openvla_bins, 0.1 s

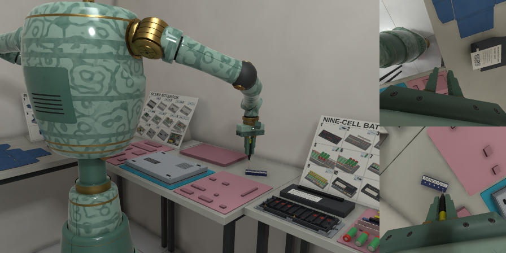R 255 106 1365, 0 98 22, -93 8 -35, 14. L -587 -43 1532, -1 97 23, -25 -22 94, 22. Base. Camera 506, 1 -97 -22

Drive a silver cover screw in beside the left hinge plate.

128 128 128 128 128 128 1 128 128 128 128 128 128 51 128 128 128
